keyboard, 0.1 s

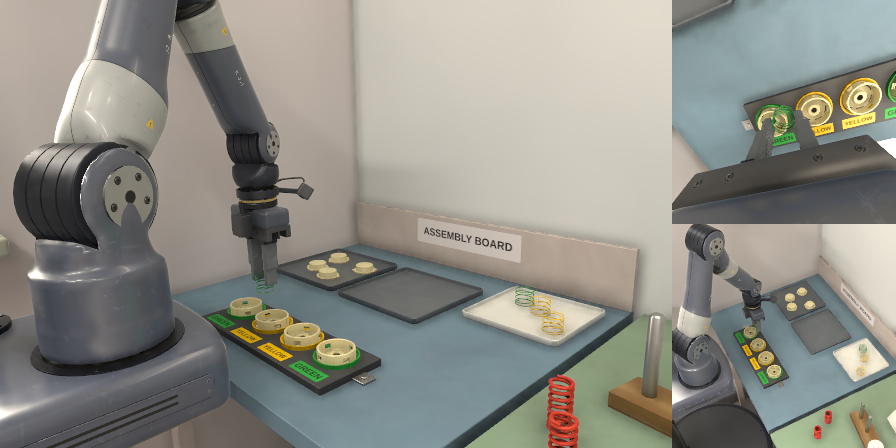R -135 283 852, 0 100 0, 65 0 -76, 31. Base. Camera 365, -1 23 97, 100 4 0

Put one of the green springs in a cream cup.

> a8 f3 w1 x2
